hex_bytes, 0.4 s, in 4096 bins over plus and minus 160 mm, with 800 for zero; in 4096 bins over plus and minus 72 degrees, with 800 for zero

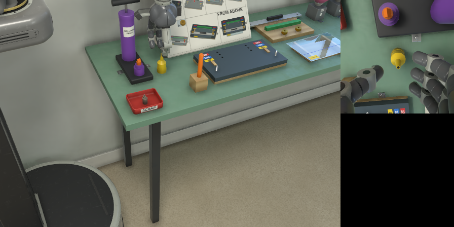R -9 682 1128, 0 100 0, -27 0 96, 46, tips 0 -36 176, 30 33 178, 0 33 179, -30 33 178. Base. Camera 792, 2 67 74, 100 -3 0

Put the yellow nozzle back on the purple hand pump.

8008098BC8047FC804B38800800800800800800800800800800800800800800800
